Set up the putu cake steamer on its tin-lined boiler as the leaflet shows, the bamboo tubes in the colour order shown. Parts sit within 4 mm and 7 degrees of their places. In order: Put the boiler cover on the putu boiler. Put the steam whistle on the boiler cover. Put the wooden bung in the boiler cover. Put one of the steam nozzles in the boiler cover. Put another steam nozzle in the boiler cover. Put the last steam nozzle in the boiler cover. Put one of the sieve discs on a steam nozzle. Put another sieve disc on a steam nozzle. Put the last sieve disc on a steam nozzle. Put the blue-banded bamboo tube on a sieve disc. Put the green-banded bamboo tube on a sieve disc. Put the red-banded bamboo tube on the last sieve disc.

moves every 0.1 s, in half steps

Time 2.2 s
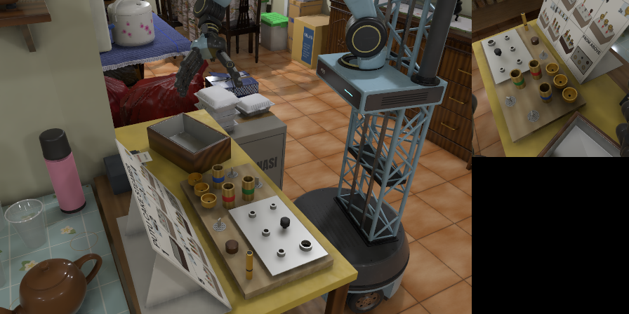C533 R479622540501560420401511507152t500408676i530590678m500590678r470590678e551491607

hold
Ri500503499r500503499
Ri500513494r500513494
Ri500520490r500520490
Ri500527483r500527483
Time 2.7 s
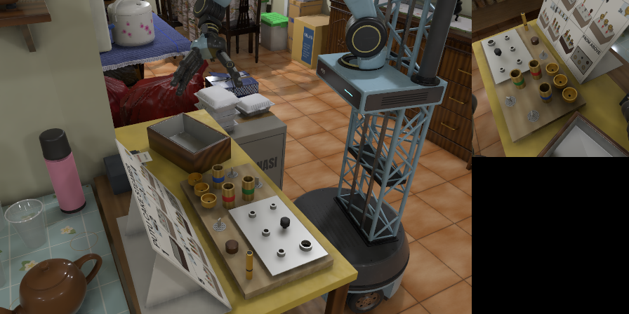C533 R479622540501560420401511507152t500408676i530606671m500590678r470606671e551491607

Ri500521485r500521485
Ri500513490r500513490
Ri500507494r500507494
hold
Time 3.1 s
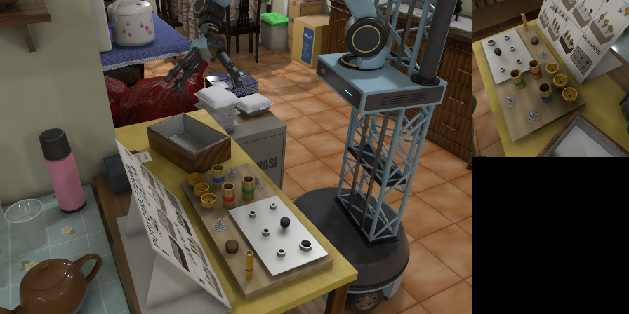C533 R479622540501560420401511507152t500407676i530624658m500590678r470624658e551491607

Ri500501499r500501499
R500498500t500504500m500497500
R500496500t500507500m500493500
Rt500510500m500490500
Rt500510499m500490499
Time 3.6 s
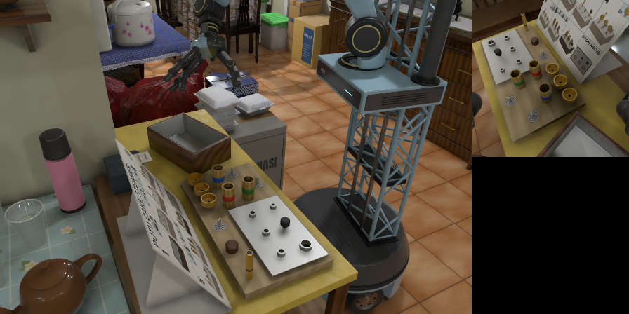C533 R479622540501560420401511507144t500415676i530625657m500582679r470625657e551491607

Rt500509499m500490499
Rt500508500m500490500
Rt500507500m500490500
Rt500506500m500490500
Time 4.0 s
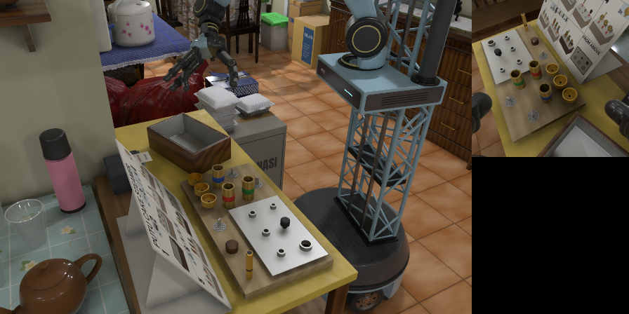C533 R479622540501560420401511507121t500425676i530625657m500569678r470625657e551491607

Rt500507500m500489500
Rt500507500m500489500
R500498500t500508499m500489500
R500494500t500509499m500489500e500494500
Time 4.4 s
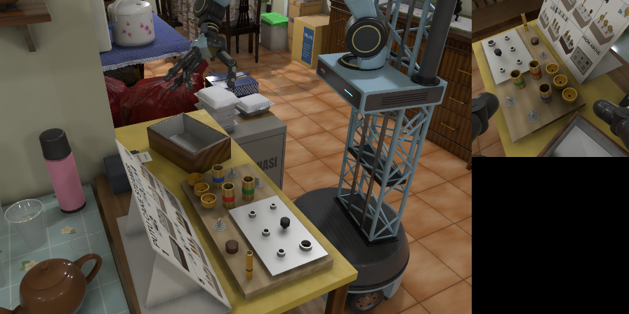C533 R479622540501560420401511507100t500433676i530625657m500556678r470625657e551491607

R500486500t500509500m500489500e500486500
R500476500t500509500m500489500e500476500
R500470500t500509500m500488500e500468500
R500462500t500509500m500488500e500462500
